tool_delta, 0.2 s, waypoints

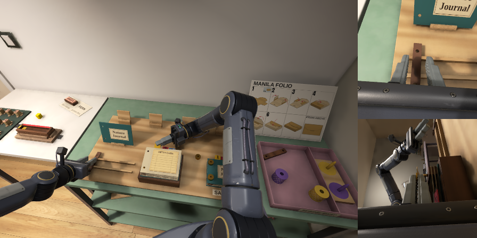R -90 614 451, -88 1 -48, 0 100 2, 2. L -391 656 395, 14 61 78, 98 -1 -17, 29. Base. Camera 713, 0 71 70, 100 0 0

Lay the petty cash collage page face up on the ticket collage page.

R500508500498500498498 L497500502501500499500 B500500500
